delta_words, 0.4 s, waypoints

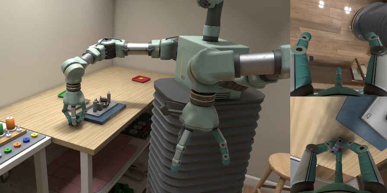R -279 534 1057, 0 100 0, 94 0 -35, 21, tips 0 -21 147, 14 10 146, -15 10 145. L 152 379 595, 0 100 0, -29 0 96, 142, tips 0 82 147, 71 -41 147, -71 -41 147. Base. Camera 555, 2 35 94, 100 -6 0

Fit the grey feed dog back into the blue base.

R right 2 up 42 away 4 close 15t500505498i498498498m500498499 L right 0 B500500500
